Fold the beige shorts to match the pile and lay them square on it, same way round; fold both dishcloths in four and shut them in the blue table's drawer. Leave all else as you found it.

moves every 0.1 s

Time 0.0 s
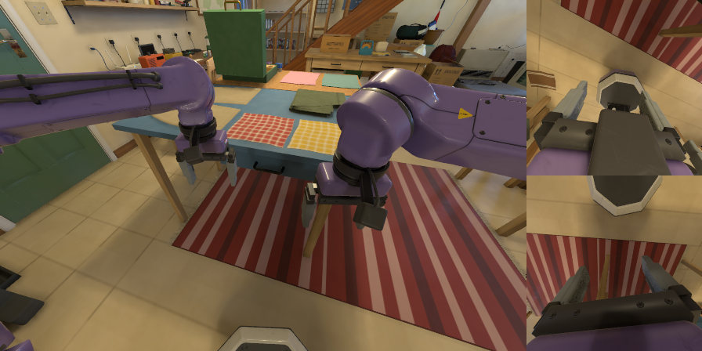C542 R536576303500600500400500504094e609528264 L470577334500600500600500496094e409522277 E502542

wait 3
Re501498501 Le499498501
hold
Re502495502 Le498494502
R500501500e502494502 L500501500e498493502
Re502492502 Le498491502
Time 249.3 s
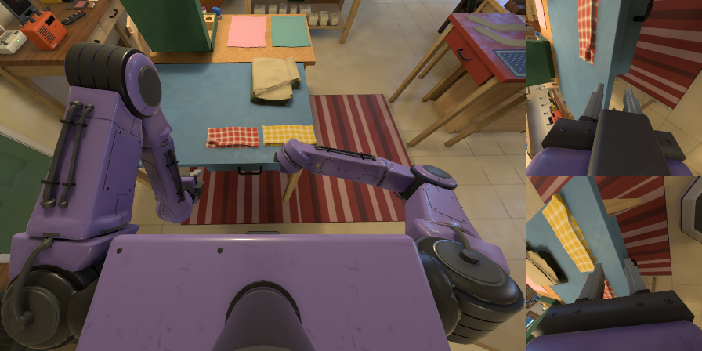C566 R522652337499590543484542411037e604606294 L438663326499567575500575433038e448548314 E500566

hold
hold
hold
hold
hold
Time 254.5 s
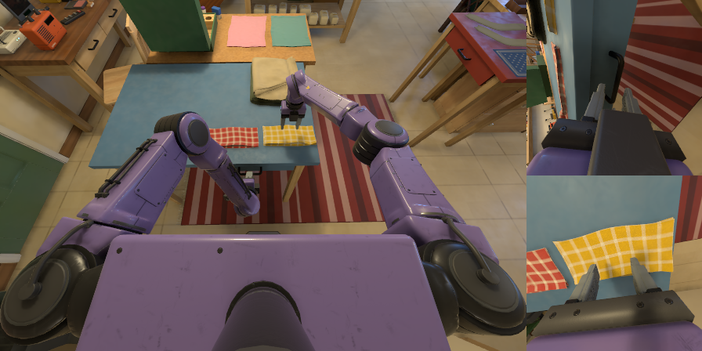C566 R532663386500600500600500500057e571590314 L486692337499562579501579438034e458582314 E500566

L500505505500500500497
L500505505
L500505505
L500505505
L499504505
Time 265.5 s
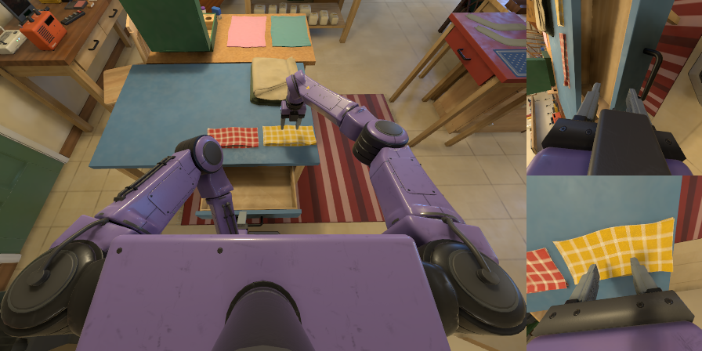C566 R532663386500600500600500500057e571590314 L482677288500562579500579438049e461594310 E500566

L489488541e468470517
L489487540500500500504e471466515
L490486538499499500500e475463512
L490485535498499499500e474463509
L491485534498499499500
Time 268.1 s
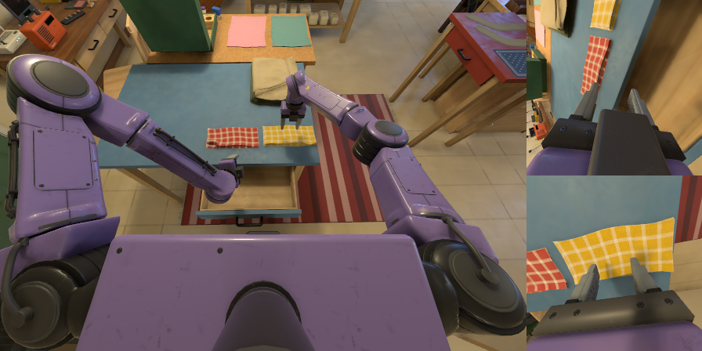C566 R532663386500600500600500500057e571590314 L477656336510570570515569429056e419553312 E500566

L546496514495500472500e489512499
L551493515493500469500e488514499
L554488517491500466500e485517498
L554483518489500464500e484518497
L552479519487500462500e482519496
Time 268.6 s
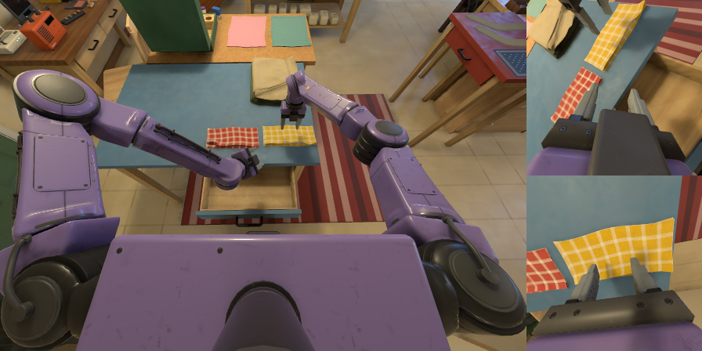C566 R532663386500600500600500500057e571590314 L499652342540566563543547423056e414559312 E500566

L548475520484501462500e482519495
L542471521482502463500e479522493
L534469521480503465500e479523492
L526469520478505468500e481522492
L519471518477507472500e485520493
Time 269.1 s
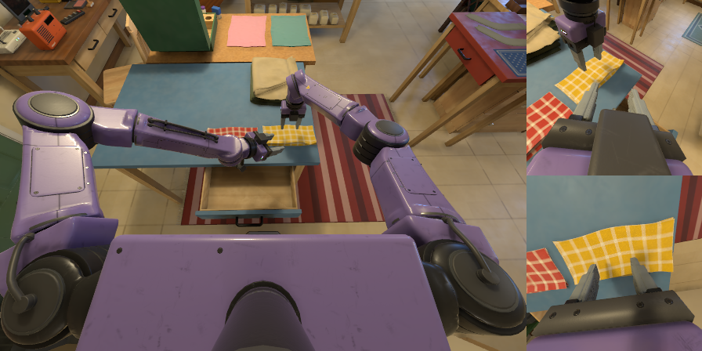C566 R532663386500600500600500500057e571590314 L516640351573551546554499416056e407567309 E500566

L514476515476509478500
L508483511475510485500
Re500499500 L502491509475510493500e498519498
L496499508475509500500e502517500
L488508508475507507500e504516501
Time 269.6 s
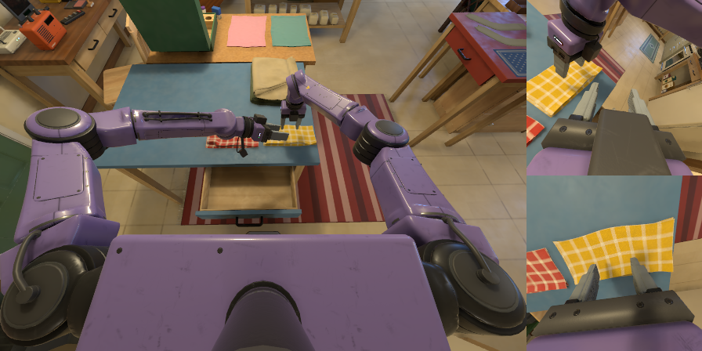C566 R532663386500600500600500500057e571590314 L520634356587546517539458418056e405575308 E500566

L482516510476504513500e508514503
L476521512477500519500e510511504
L471525515479496524500e514511506
L464527519480492527500e514510505
L458527522482487529500e514509505
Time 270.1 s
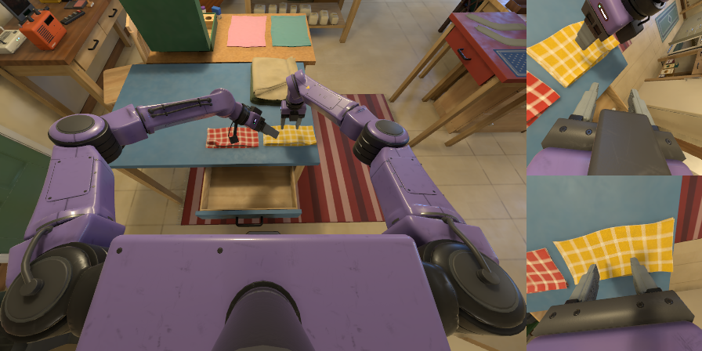C566 R532663386500600500600500500057e571589314 L510642361571570498553445435056e409580310 E500566

L453526524485483529500e513508505
L451523525487480529500e512507504
L449520524490479529500e512507504
L449516523492478528500e512508503
L450512520494478526500e510508502
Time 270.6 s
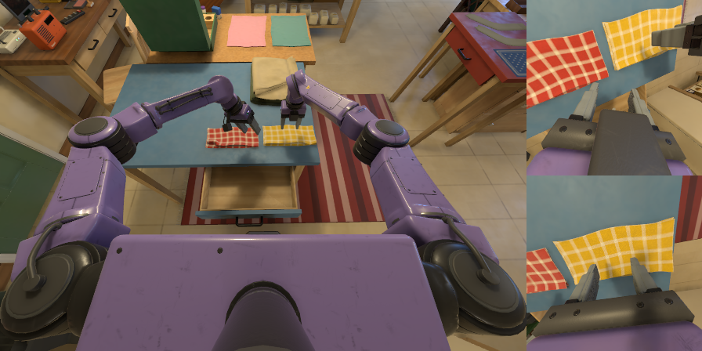C566 R532663386500600500600500500057e571589314 L489652372537593498587465464056e414584311 E500566

L453509518495478523500e509505502
L457506515497480521500e508504502
L463504513498482518500e507503501
L469503510499486515500e506503501
L476501507500488512500e505503501
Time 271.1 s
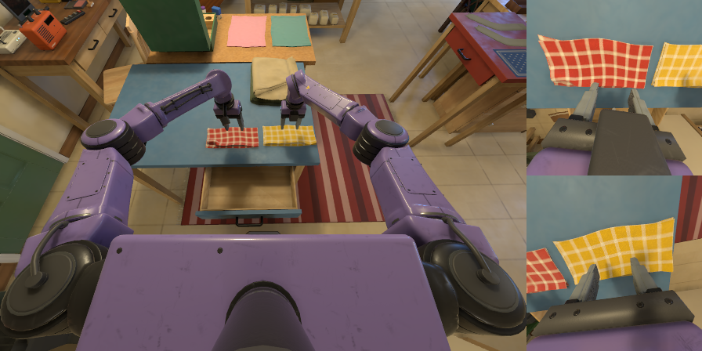C566 R532663386500600500600500500057e571589314 L470655379508600499599492493056e418586312 E500566

L483501504500492509500e503502500
L490500502500495505500e502502500
hold
hold
hold
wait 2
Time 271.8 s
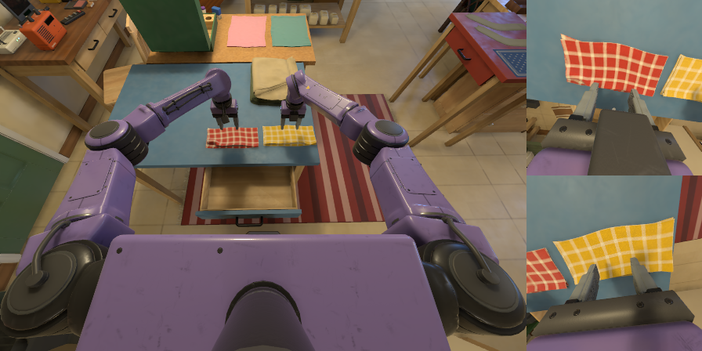C566 R532663386500600500600500500057e571590314 L466655380500600500600500500056e418587312 E500566

R501504499 L500508502
R502508499500499500497 L499516504501500500500
R503511499 L498523505
R503512499 L498523505501499500497
R503512499 L499522504
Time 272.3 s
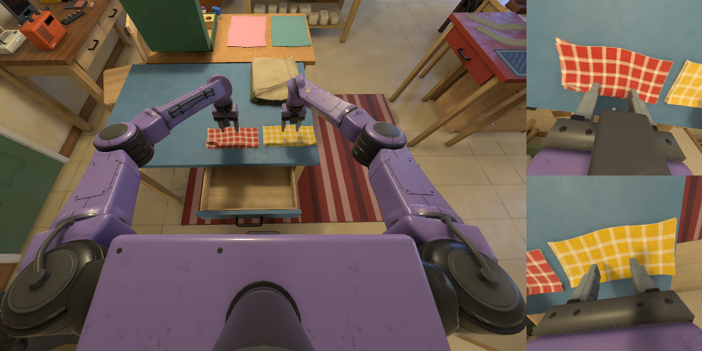C566 R533667385500600499600500501054e570591313 L465663382500600500600500501053e421589312 E500566

R502512498501499500500 L499522503
R502512499 L499520503
R501512499501499500497 L499519502
R501513500500500500497 L500518501e507511498
R500513500 L500518500500499500500
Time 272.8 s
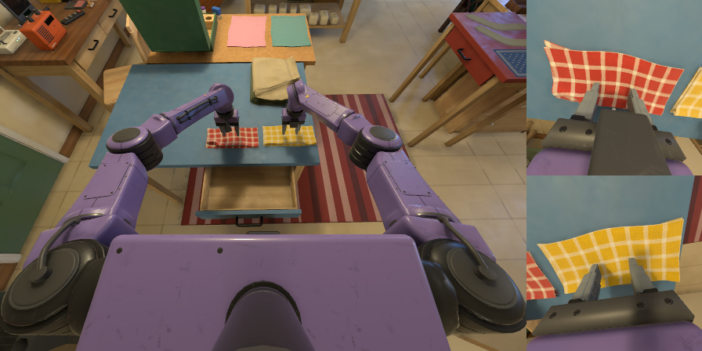C566 R534672385500600500600500502051e570593313 L465671383500600500600500501053e425593312 E500566

R499513500 L500516500
R500513500 L500514500
L500510500
R500505499
hold
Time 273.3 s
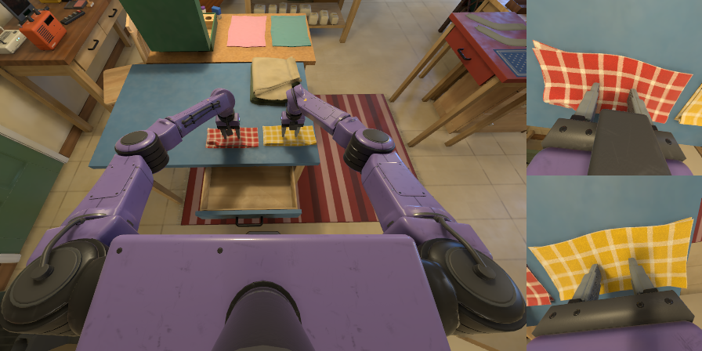C566 R534676385500600500600500502051e567595312 L465676383500600500600500502053e428596312 E500566

hold
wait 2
R500501500 L500501500
R500502500 L500502500
R500503500 L500503499
R500503500 L500503499
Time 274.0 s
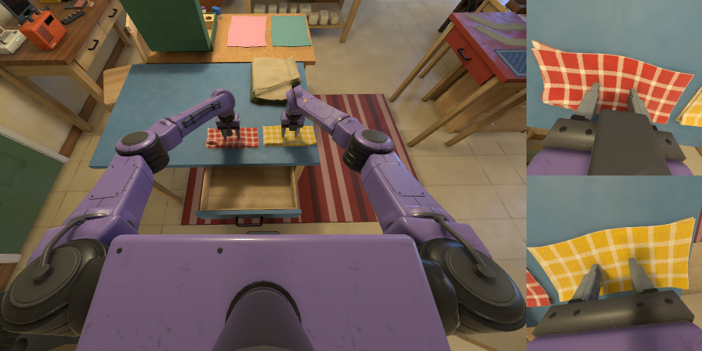C566 R534677385500600500600500502051e566596312 L465677383500600500600500502053e428596312 E500566

R500504500 L500503500
R500504500500500500494 L500503500500500500492
hold
L500502500
R500503500500500500497 L500503500500500500497
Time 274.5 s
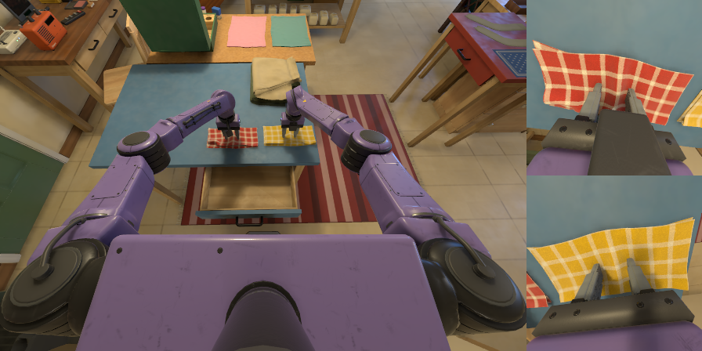C566 R534677386500600500600500502042e565596312 L465677383500600500600500502042e428596312 E500566

hold
hold
R500504500500500500493 L500503500500500500493
hold
R501503500500500500492 L500504501500500500492
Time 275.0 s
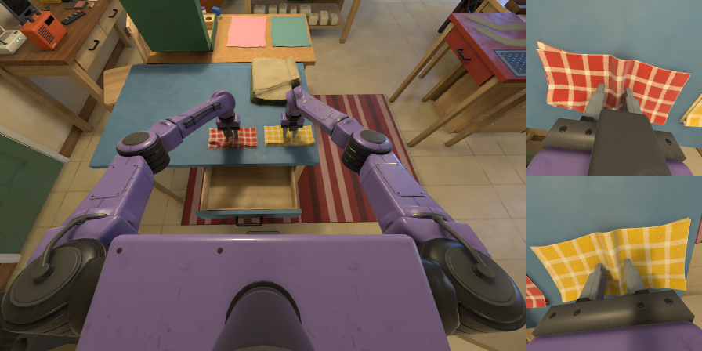C566 R534677386500600501600500502028e566596312 L465677383500600501600500502028e428596312 E500566

hold
R501504500499500500493 L500503501500500500493
hold
R500504500499500500492 L499503500500500500492
hold
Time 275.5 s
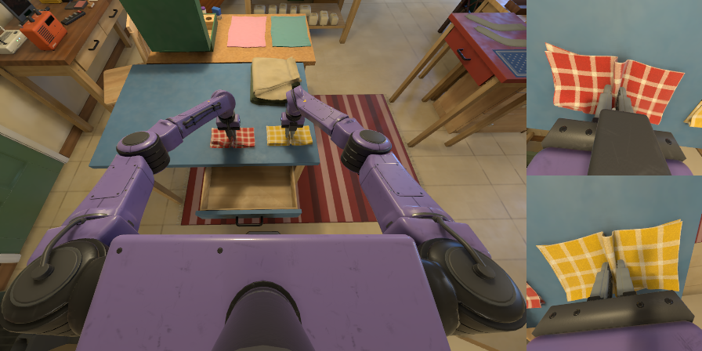C566 R534677386500600500600500502014e565596313 L465677383500600501600500502013e428596312 E500566

R500503500500500500494 L499504500499500500494
hold
R500504500500500500495 L500503500499500500495
R500504500500500500495 L500503500500500500495
R500504500499500500495
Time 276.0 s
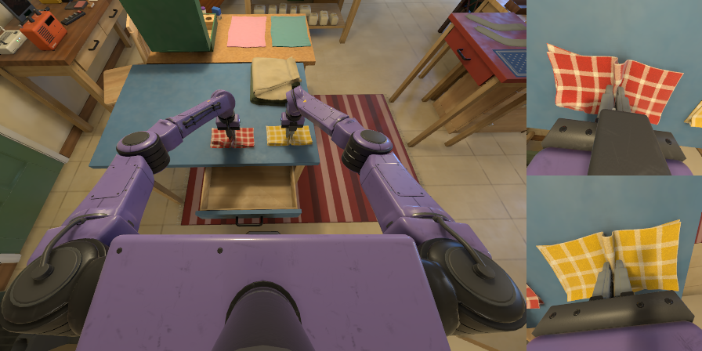C566 R534677386500600501600500502009e566596312 L465677383500600501600500502008e428596312 E500566

R500503500499500500495 L500504501
hold
hold
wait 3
R500499500 L500499500
R500494500 L500494500
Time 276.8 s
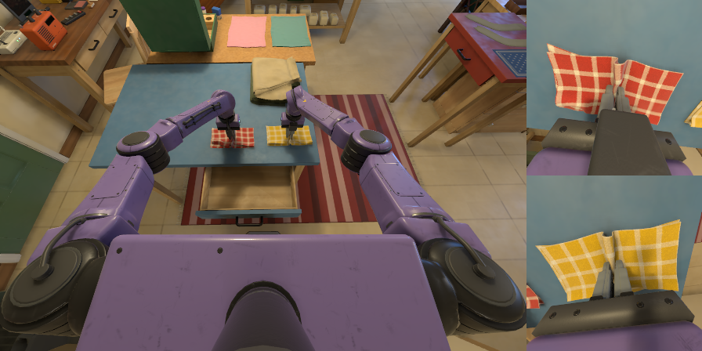C566 R534677386500600500600500502009e565596313 L465677383500600501600500502008e428596312 E500566

R500487500 L500487500
R500479500 L500480500
R500474500 L500474500
R500471499 L500471500
R500471500 L500471500500500500490
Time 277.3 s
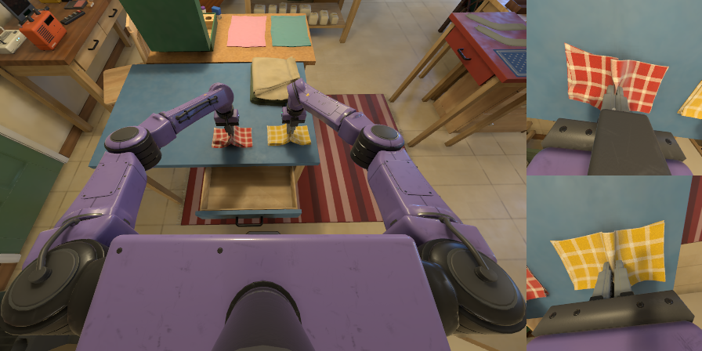C566 R534669385500600500600500502009e571592313 L465669383500600501600500502004e424592312 E500566

R500472500 L500471500e492488502
R500472500 L500472500e493491501
R500472500 L500472499
R500473498 L500473498
R500474495 L499474496
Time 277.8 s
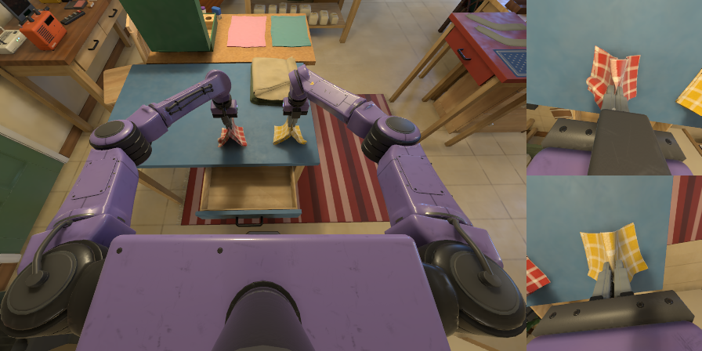C566 R534657385500600500600500502009e575586314 L465657383500600501600500502003e420587313 E500566

R501475491 L499475491
R501476486 L499476486
R502478483 L499478483e481493494
R501480482 L498480482e482494494
R501484484 L498484484
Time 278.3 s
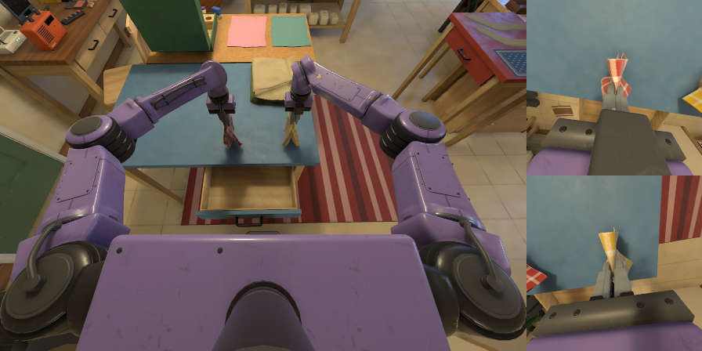C566 R534647380500600501600500502009e584581313 L464647377500600501600500502003e413583311 E500566

R500488488 L499489488
R500494493 L500494493
R501497497 L500497497
hold
hold
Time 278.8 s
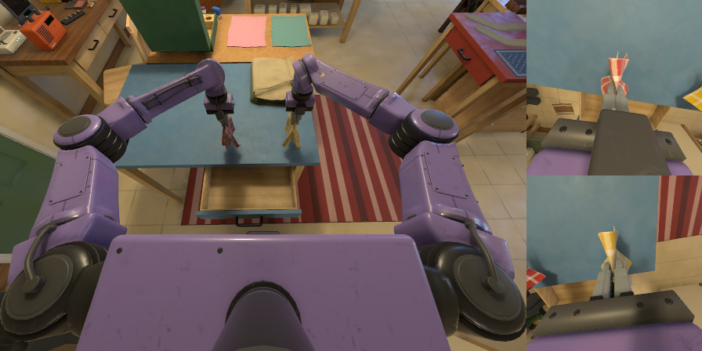C566 R534644376500600500600500502009e587580312 L464644374500600501600500502003e410581310 E500566

hold
hold
hold
hold
hold
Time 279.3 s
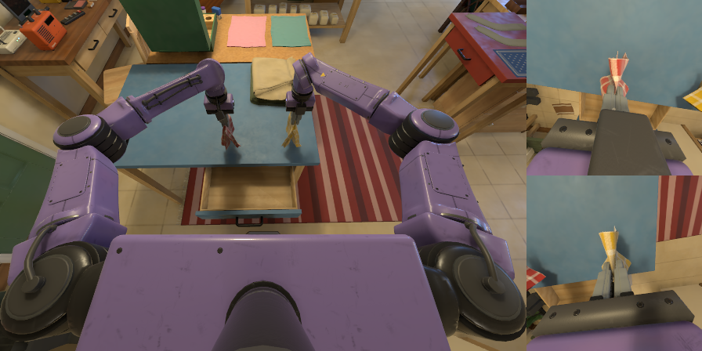C566 R534644376500600500600500502009e587580312 L464644374500600501600500502003e410581310 E500566

hold
hold
hold
hold
hold
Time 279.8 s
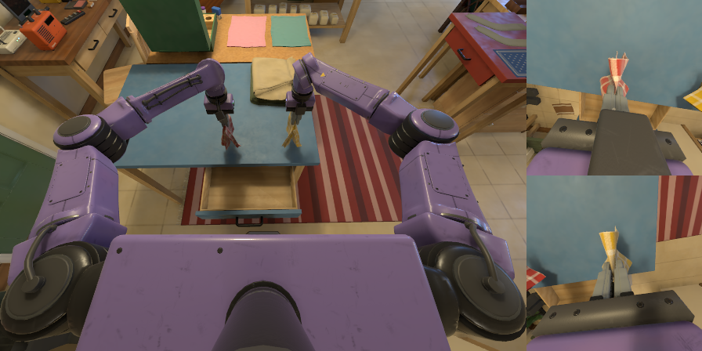C566 R534644376500600500600500502009e587580312 L464644374500600501600500502003e410581310 E500566

hold
hold
hold
hold
L502500494
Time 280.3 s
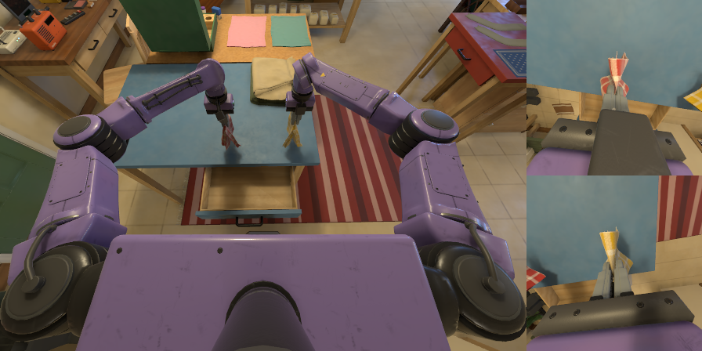C566 R534644376500600500600500502009e587580312 L464644374500600501600500502003e410581310 E500566

L504500487
L508500478
L512500471
L516500466e490500495
L519500463e492499496
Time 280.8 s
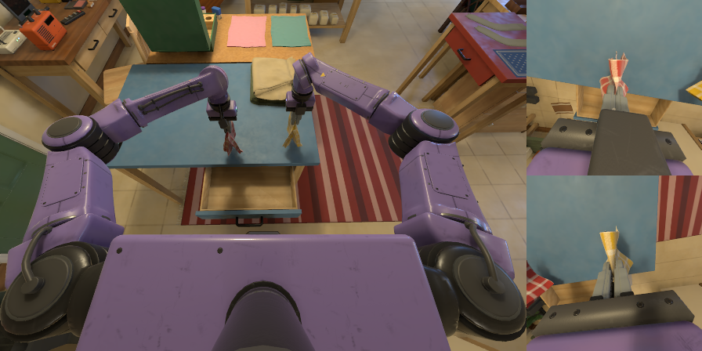C566 R534644376500600500600500502009e587580312 L467644366500600501600500502003e406580308 E500566

L521500463e495502497
L522500464
L523500466
L524500468
L524500470
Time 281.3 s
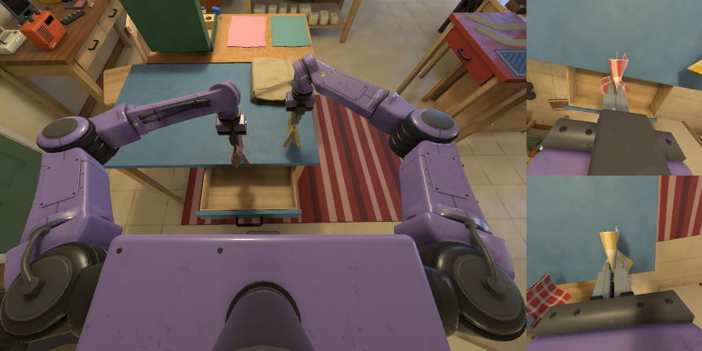C566 R534644376500600500600500502009e587580312 L477644350500600501600500502003e405579308 E500566

L525501472e509500505
L526502474e512502506
L528503476e515504507
L531505478e520502509
L535508480e525505510
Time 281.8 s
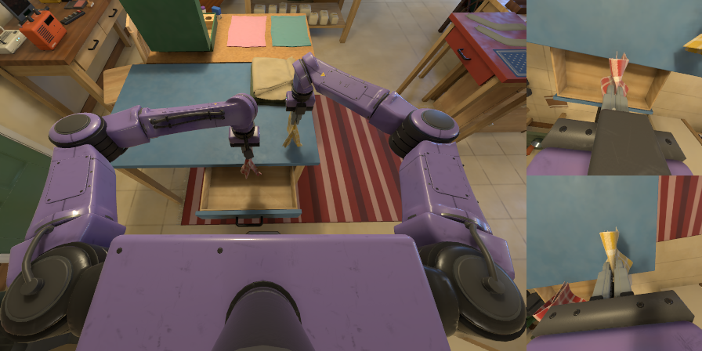C566 R534643376500600500600500502009e587580312 L487644340500600501600500502003e410580310 E500566

L538512481e531507511
R500500500 L540514483e533509510
L540516486e535510509
L538518488e535512507
L535519491500500499500e530514504
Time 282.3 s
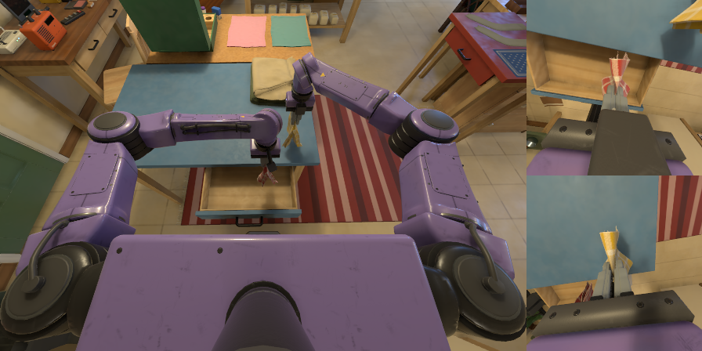C566 R534644376500600500600500502009e587580312 L505651332499600500600501502003e424583314 E500566

L531520493500500498500
L527523494500500495500
L524527495500500493500
L521531496500500491500e507525494
L519534497500500491500e506528492
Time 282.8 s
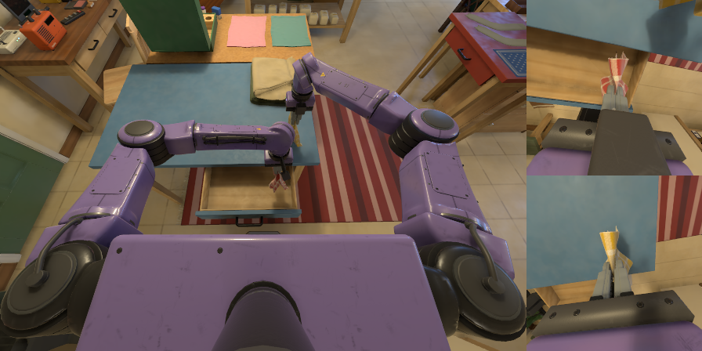C566 R534644376500600500600500502009e587580312 L517661329506600500600494502003e433591314 E500566

L517535499501500492500e504528491
L514534500501501492500e504525491
L511529500501501493500e502520492
L507523501500500495500e501515493
L503514501500500497500
